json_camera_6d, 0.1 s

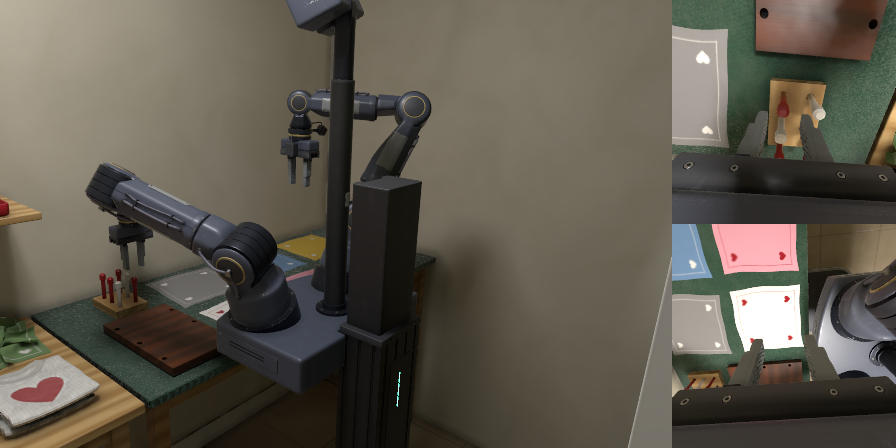R -107 -125 1464, -4 96 27, 78 20 -60, 45. L -594 116 1477, -3 96 27, -63 19 -76, 36. Base. Camera 680, 4 -96 -27
{"right": {"position": [-0.107, -0.125, 1.464], "rotation": [0.626, -0.183, 0.758, 0.779, 0.196, -0.596], "gripper": 0.045}, "left": {"position": [-0.594, 0.116, 1.477], "rotation": [0.778, 0.193, -0.598, -0.628, 0.189, -0.755], "gripper": 0.036}, "base": [0.000, 0.000, 0.000]}

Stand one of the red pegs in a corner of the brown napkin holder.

{"right": {"position": [-0.107, -0.125, 1.464], "rotation": [0.626, -0.183, 0.758, 0.779, 0.196, -0.596], "gripper": 0.045}, "left": {"position": [-0.599, 0.144, 1.489], "rotation": [0.778, 0.194, -0.598, -0.628, 0.189, -0.755], "gripper": 0.036}, "base": [0.000, 0.000, 0.000]}
